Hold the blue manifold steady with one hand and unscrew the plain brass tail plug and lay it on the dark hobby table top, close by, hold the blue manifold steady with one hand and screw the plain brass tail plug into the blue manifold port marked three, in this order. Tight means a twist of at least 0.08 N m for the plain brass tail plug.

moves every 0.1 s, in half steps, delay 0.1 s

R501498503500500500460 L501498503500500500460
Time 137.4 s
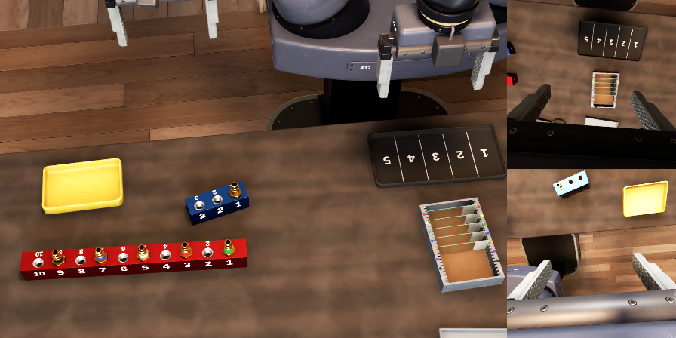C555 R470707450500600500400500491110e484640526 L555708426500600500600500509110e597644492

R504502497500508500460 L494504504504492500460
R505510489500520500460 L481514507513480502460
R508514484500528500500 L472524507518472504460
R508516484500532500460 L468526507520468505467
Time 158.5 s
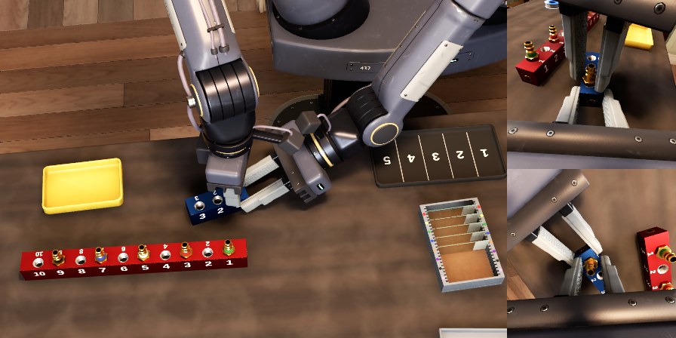C555 R490759420500600500473500404025e467657482 L491764422415541468465500594030e582676461

R502498501500620500500
R501498503500616500500
R501498503500618500500
R501498503500618500500
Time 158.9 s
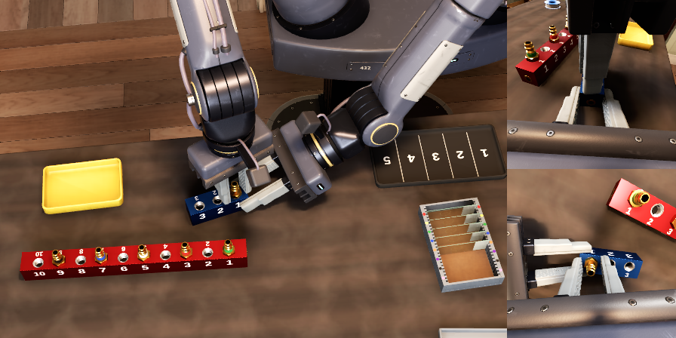C555 R490759420501600500411500455025e471655481 L491764422415541468465500594030e582676461

R501498503500620500500
R502498501500620500500
R502498501500618500500e515494496
R502496501502620501500
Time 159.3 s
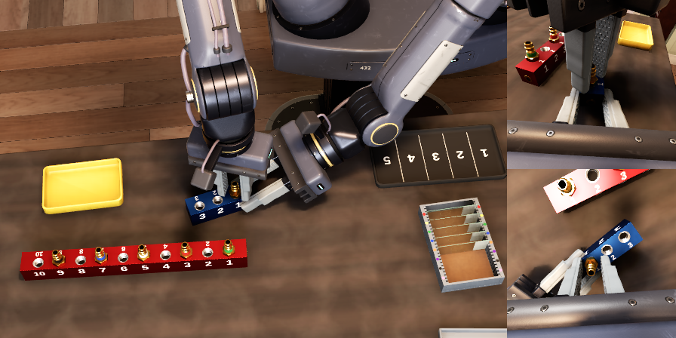C555 R490759420501600499407501536025e475652481 L491764422415541468465500594030e582676461

R501496503502620501500
R501498503499618502500
R501498503499618502500
R501498503499610502475
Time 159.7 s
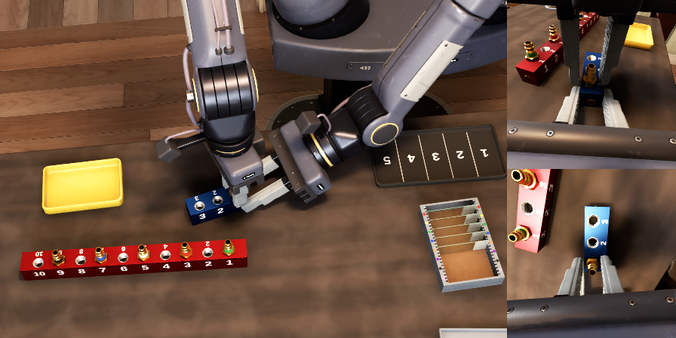C555 R490759420500600500465500594025e479650480 L491764422415541468465500594030e582676461

R502498501500572500500
hold
R502498501500506500500
hold
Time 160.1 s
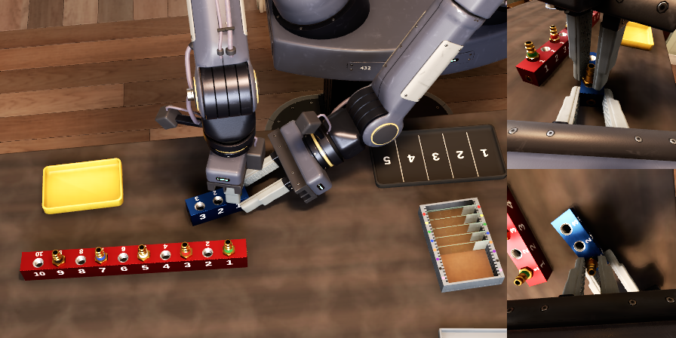C555 R490759420500600500517500599016e482649480 L491764422415541468465500594030e582676461

hold
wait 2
R502498501498452499500
R502498501498406499500e476508504
R502498501500382500500
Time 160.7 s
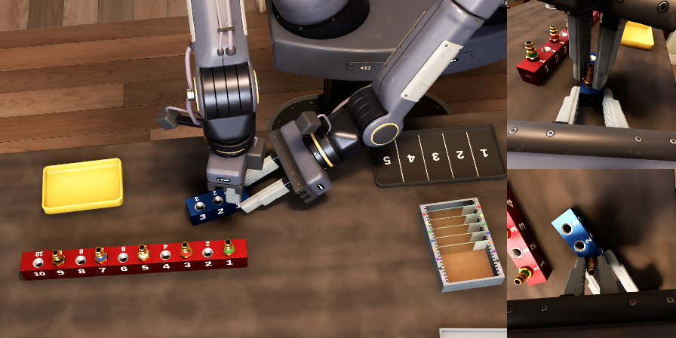C555 R490759420500600500507500600016e482650480 L491764422415541468465500594030e582676461

R502498501500382500500
R502498501498380499500
R501498503498384499500
R501498503500380500500
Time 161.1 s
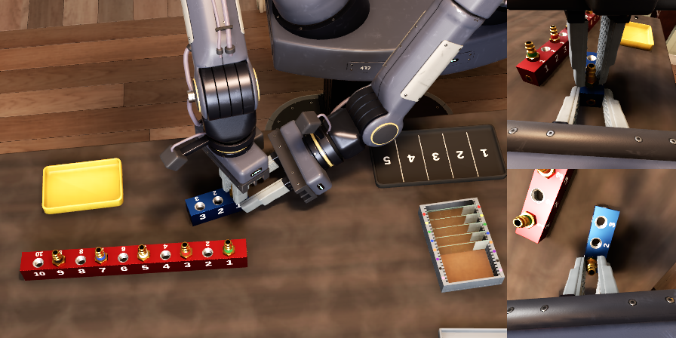C555 R490759420500600500431500572016e477651481 L491764422415541468465500594030e582676461

R502498501500382500500
R502498501500384500500e473514501
R502498501501382498500
R501498503501382498500
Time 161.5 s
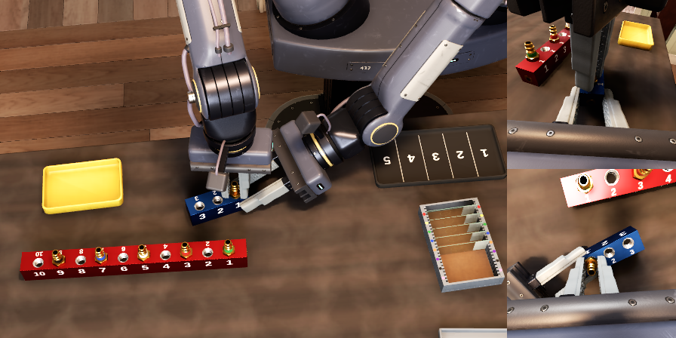C555 R490759420500600500400500496016e473653481 L491764422415541468465500594030e582676461

R501498503500382500500
R501498503500382500500
R502498501500384500500
R502498501500382500500
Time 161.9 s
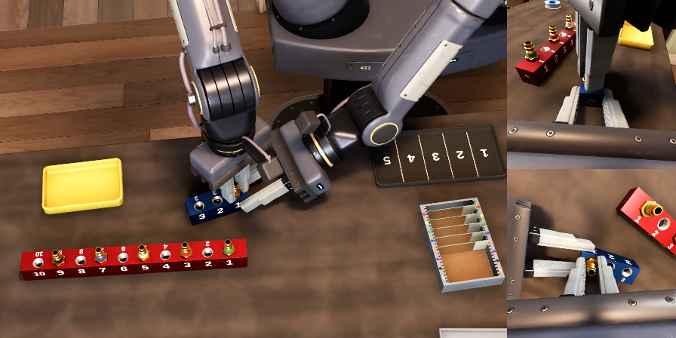C555 R490759420500600500436500423016e469656482 L491764422415541468465500594030e582676461

R502498501500380500500e473520501
R501498503500378500500
R501498503501380498500
R500498500501380498500
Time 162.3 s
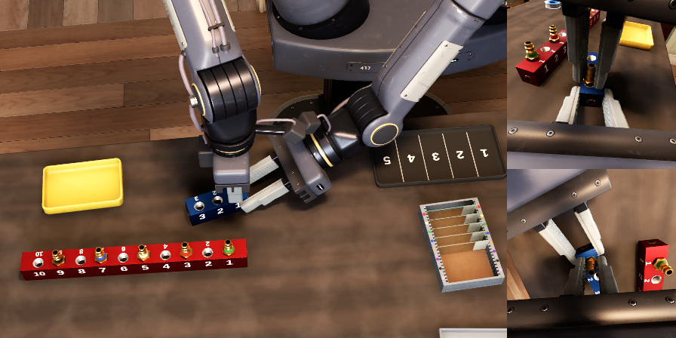C555 R490759421500600500513500401016e464659482 L491764422415541468465500594030e582676461

R500498500500390500510
R500498500498426499509
hold
hold
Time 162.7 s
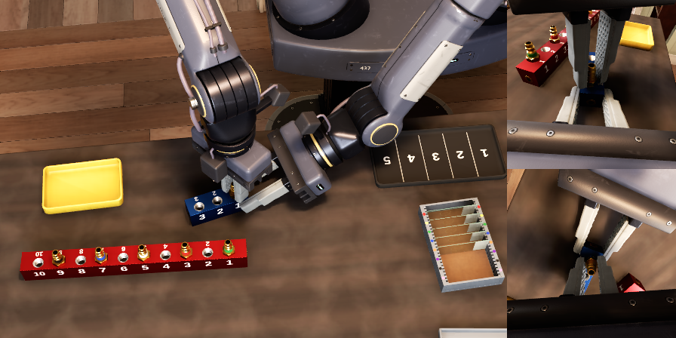C555 R490759420500600501576500435020e460662482 L491764422415541468465500594030e582676461

R503498504500508500500
R503498504499546502500
R503498504499590502500
R504498502500614500500e517488497
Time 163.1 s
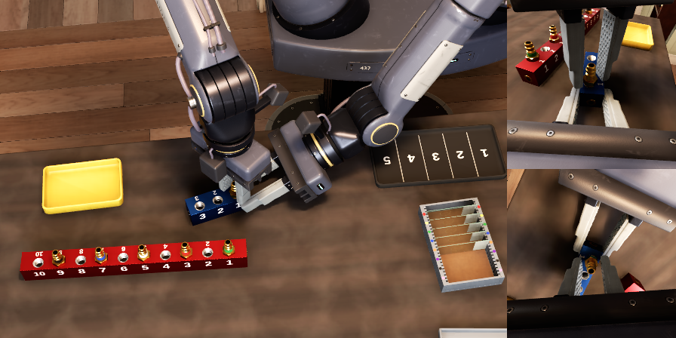C555 R490759420500600500569500427025e461661482 L491764422415541468465500594030e582676461

R502498501500618500500
R501498503500620500500
R502496501500616500500
R502498501500618500500
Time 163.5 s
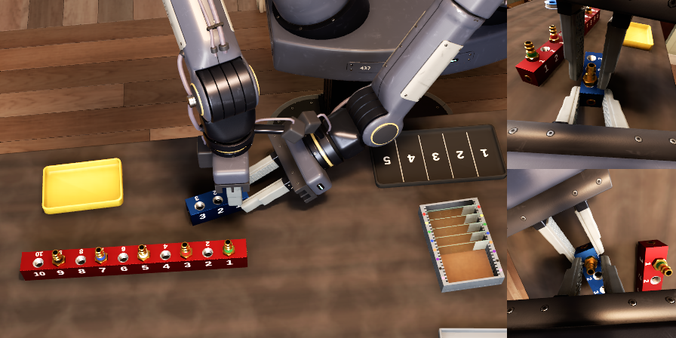C555 R490759420500600500494500400025e465658482 L491764422415541468465500594030e582676461

R502498501500618500500
R501498503500620500500
R501498503502618501500e515492496
R501498503500620500500
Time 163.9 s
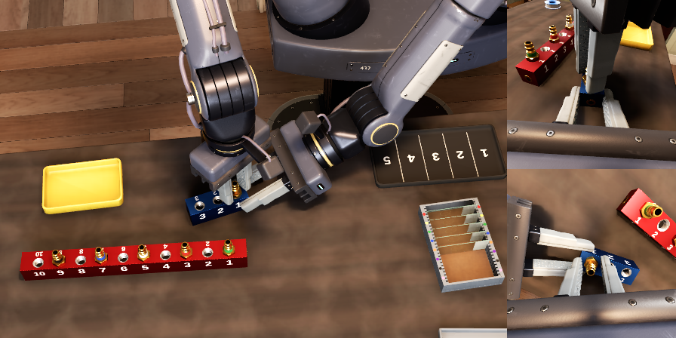C555 R490759420501600500422500437025e470655482 L491764422415541468465500594030e582676461

R502498501500618500500
R502498501499618502500
R502498501500616500500
R501498503500620500500
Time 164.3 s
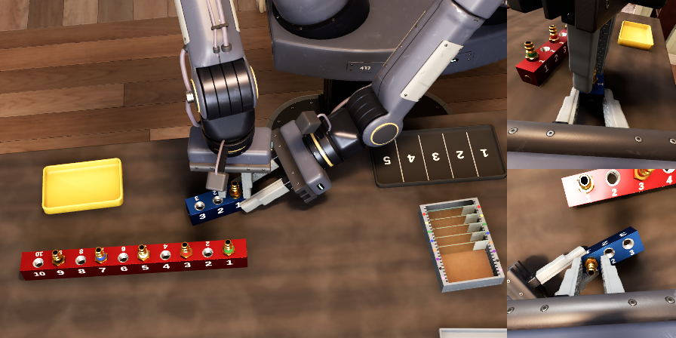C555 R490759420500600500401500516025e474653481 L491764422415541468465500594030e582676461

R501498503500618500500
R501498503500620500500e516494494
R502498501500618500500
R501498503500618500500
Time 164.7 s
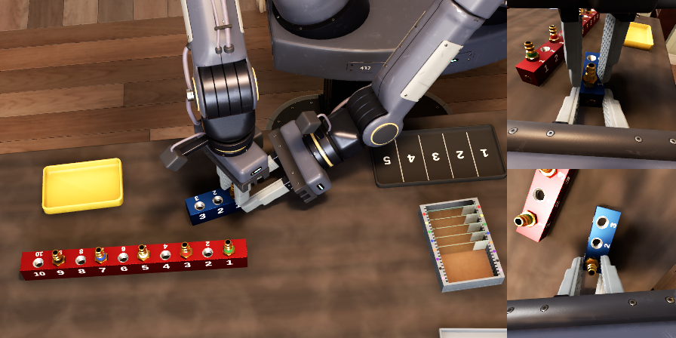C555 R490759420500600500446500584025e478651481 L491764422415541468465500594030e582676461

R504498502499610502475
R503498504499574502500
R501498503500528500500
hold
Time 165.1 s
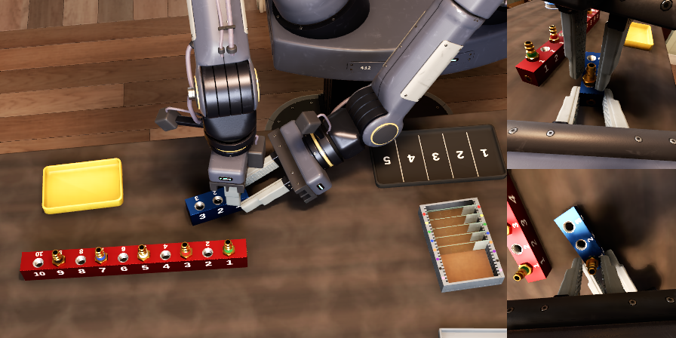C555 R490759420500600499511501599025e482649480 L491764422415541468465500594030e582676461

hold
hold
hold
hold
R502498501500454500500
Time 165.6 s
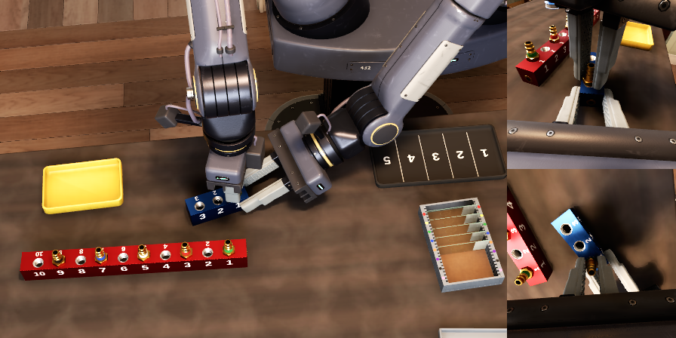C555 R490759421500600500517500599016e482649480 L491764422415541468465500594030e582676461

R502498501500408500500
R502498501500384500500e474512503
R502498501500382500500
R502498501500382500500
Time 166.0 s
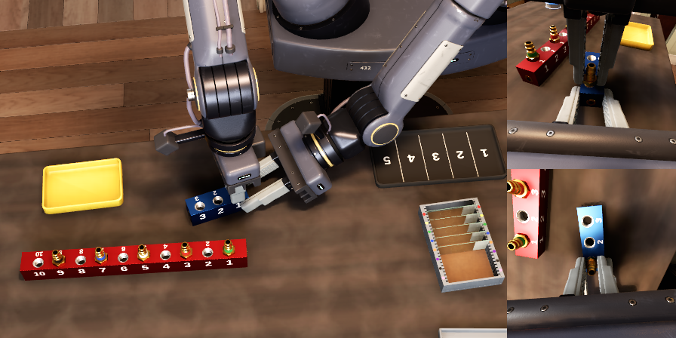C555 R490759420500600500457500590016e479650481 L491764422415541468465500594030e582676461

R502498501500382500500
R502498501500384500500
R501498503500382500500
R501498503500380500500
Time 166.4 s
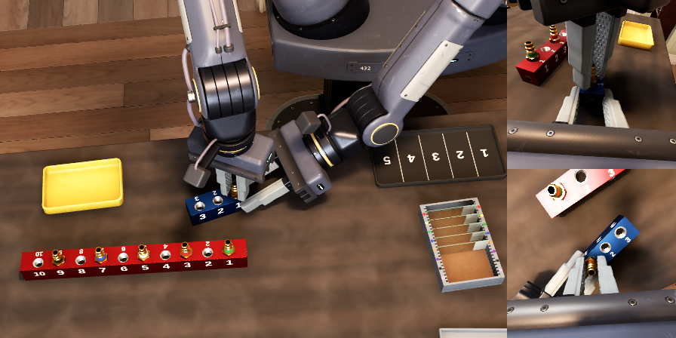C555 R490759420500600500408500539016e475652481 L491764422415541468465500594030e582676461

R501498503500380500500
R501498503500382500500e473516501
R501498503500380500500
R501498503500382500500
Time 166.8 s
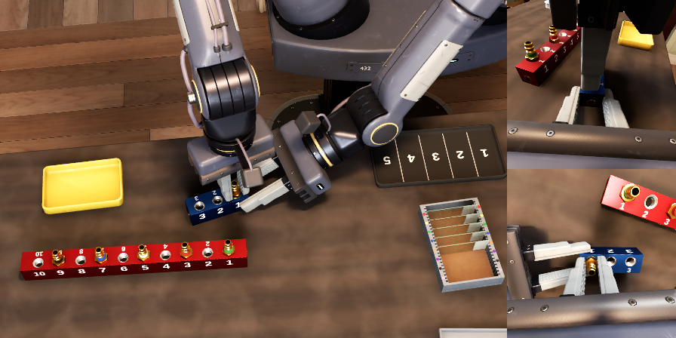C555 R490758420500600500410500456016e471654482 L491764422415541468465500594030e582676461

R502498501500380500500
R502498501500384500500
R502498501500380500500
R501498503500382500500
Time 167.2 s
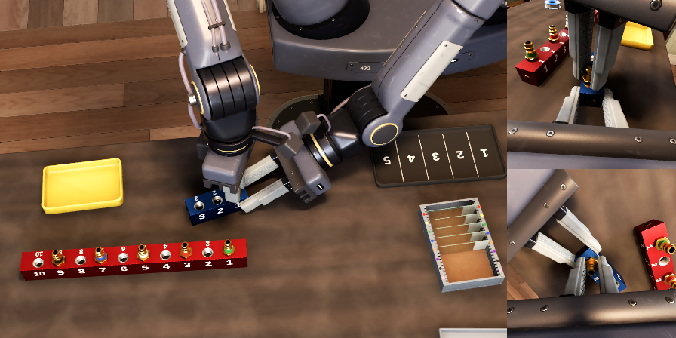C555 R490758420500600500482500402016e467657482 L491764422415541468465500594030e582676461

R501498503500382500500e472522498
R499498502500380500500
R500498500500388500510
R500498500500428500509
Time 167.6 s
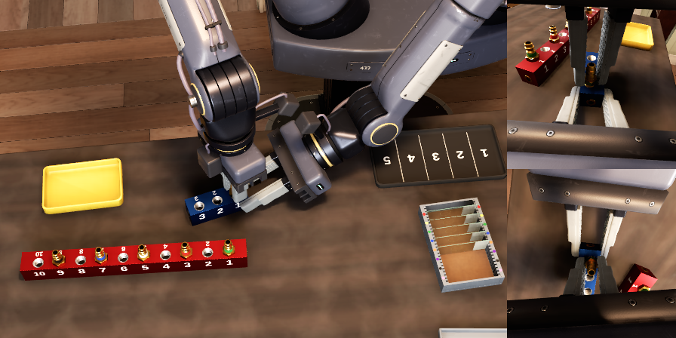C555 R490758421500600500562500421016e462661482 L491764422415541468465500594030e582676461

hold
hold
R503498504500508500500
R503498504500546500500
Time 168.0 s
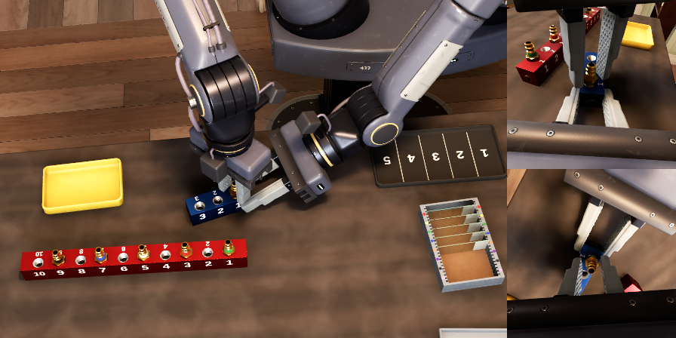C555 R490758420500600500577500436025e460662482 L491764422415541468465500594030e582676461

R504498502500590500500
R502498501500614500500
R502496501499618502500
R501498503499620502500e519488498
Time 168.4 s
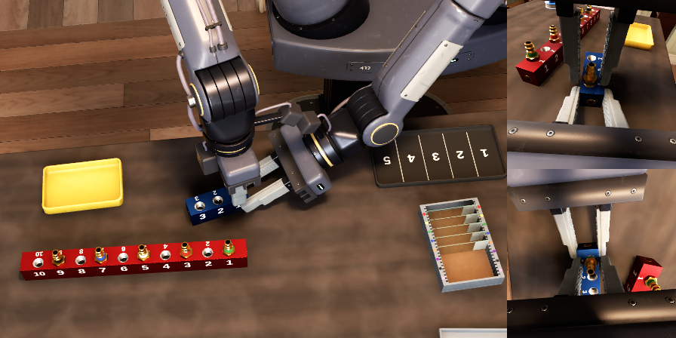C555 R490758420501600500526500403025e463659482 L491764422415541468465500594030e582676461

R503498504500620500500
R501498503500616500500
R502496501500618500500
R502498501500620500500
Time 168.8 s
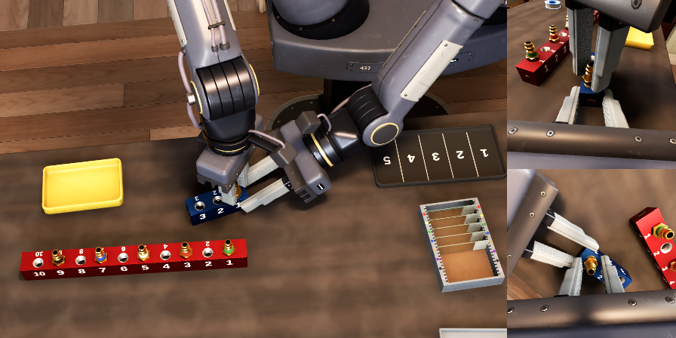C555 R490758420500600500446500416025e467656482 L491764422415541468465500594030e582676461

R501498503500620500500
R501498503500618500500
R502498501500618500500
R501498503500616500500e513494495
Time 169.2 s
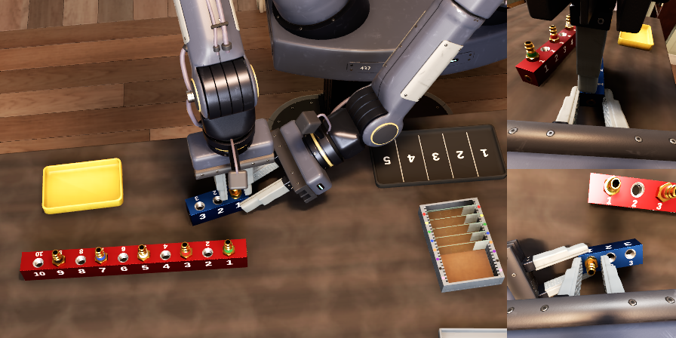C555 R490758420500600499401500486025e472653482 L491764422415541468465500594030e582676461

R502498501500616500500
R501498503500620500500
R502498501500620500500
R501498503500618500500
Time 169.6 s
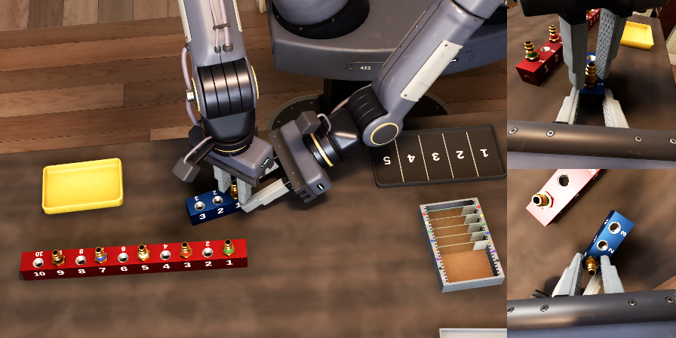C555 R490758420500600499422501563025e476652481 L491764422415541468465500594030e582676461

R502498501500620500500
R501498503500616500500
R501498503499610502475
R501498503499574502500e508500497
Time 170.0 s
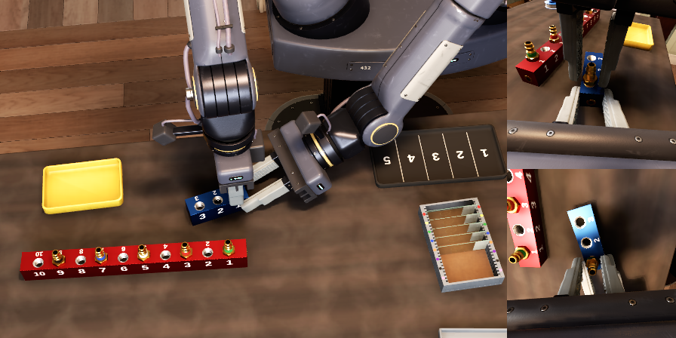C555 R490758420500600500495500600025e480650481 L491764422415541468465500594030e582676461

R504498502500530500500
hold
hold
hold
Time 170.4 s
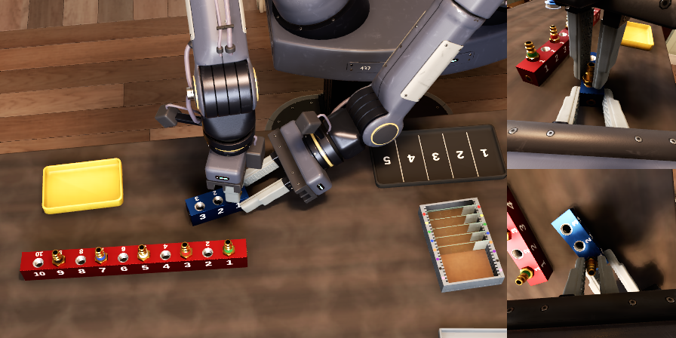C555 R490758421500600500517500598016e481650481 L491764422415541468465500594030e582676461

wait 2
R502498501500454500500
R502498501500406500500
R502498501500380500500
R502498501500382500500
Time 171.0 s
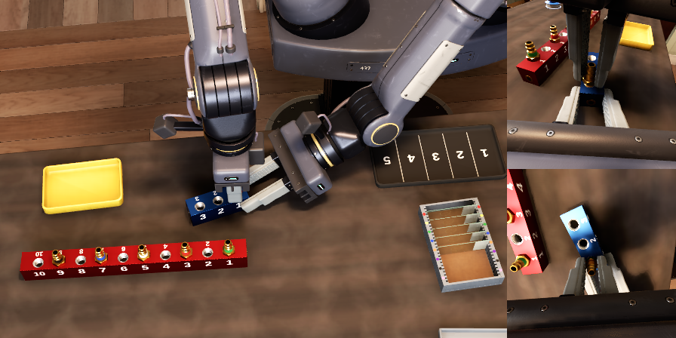C555 R490758420500600500486500599016e480650481 L491764422415541468465500594030e582676461

R502498501500382500500
R501498503500382500500
R501498503500382500500
R501498503500380500500
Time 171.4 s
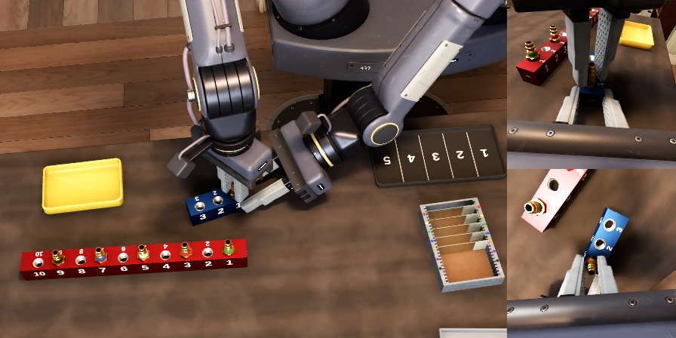C555 R490758420500600500424500565016e476652481 L491764422415541468465500594030e582676461

R501498503500382500500e473514501
R502498501500382500500
R501498503500382500500
R501498503500382500500
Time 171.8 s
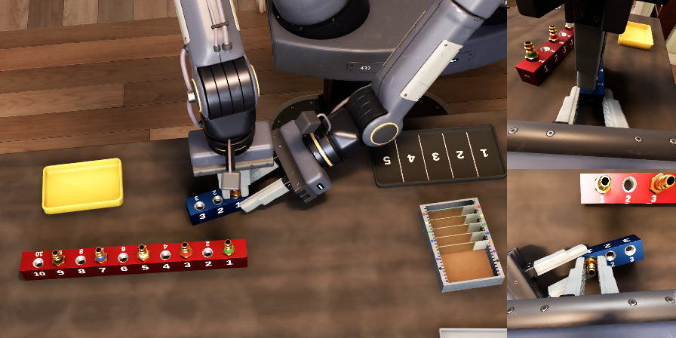C555 R490758420500600500403500476016e472654482 L491764422415541468465500594030e582676461

R501498503500382500500
R501498503500382500500
R502498501500380500500
R502498501500382500500e474520499
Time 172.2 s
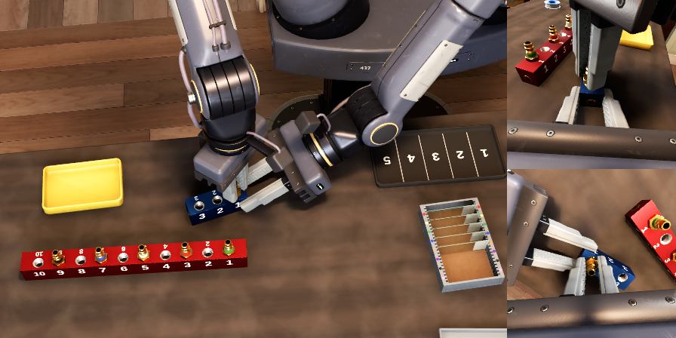C555 R490758421500600500453500412016e468656482 L491764422415541468465500594030e582676461

R500498500500380500500
R499498502500384500500
R499498502500382500500
R501498503500388500510
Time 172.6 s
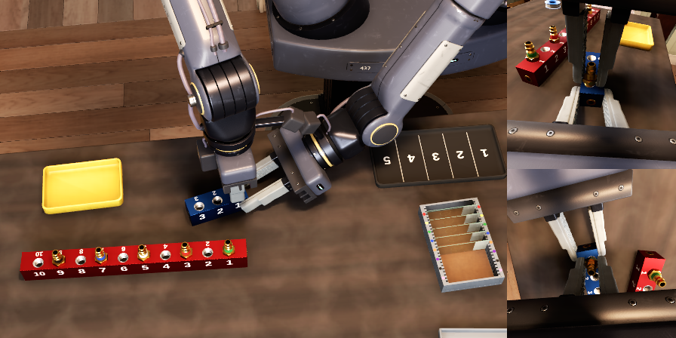C555 R490758421500600500533500406016e463659482 L491764422415541468465500594030e582676461

R502498501500428500509
R502498501500472500500
hold
R501498503500500500500
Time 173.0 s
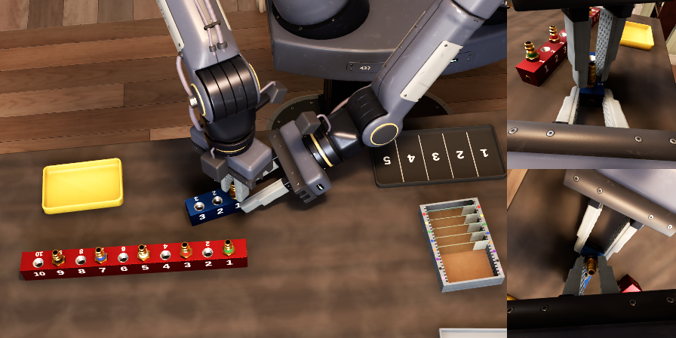C555 R490758420500600501577500436024e461662482 L491764422415541468465500594030e582676461

hold
R501498503500508500500
R502498501499546502500
R502498501499590502500e512490497
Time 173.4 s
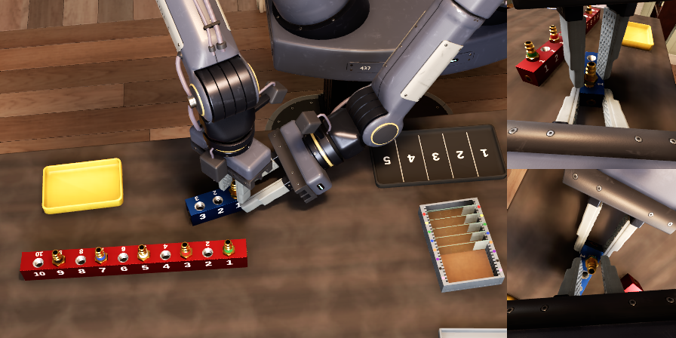C555 R490758420500600501574500433025e461661482 L491764422415541468465500594030e582676461

R504498502500614500500
R503498504500620500500
R504498502500618500500
R501496503500618500500
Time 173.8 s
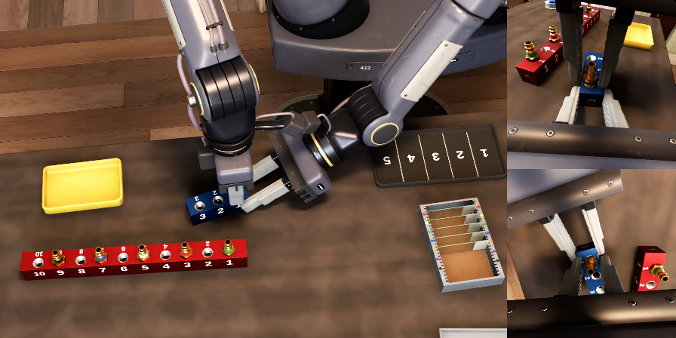C555 R490758420500600500515500401025e464659482 L491764422415541468465500594030e582676461

R499498502500618500500
R501498503500618500500e517490497
R502498501499618502500
R501498503501618503500
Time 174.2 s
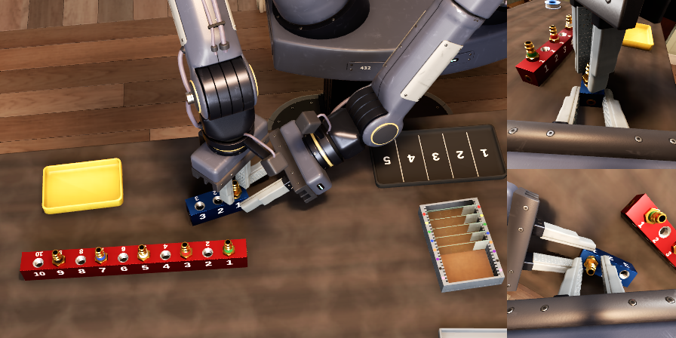C555 R490758420501600500429500430025e469655482 L491764422415541468465500594030e582676461

R504498502500618500500
R502498501500620500500
R501498503500616500500
R501498503500620500500e514494498
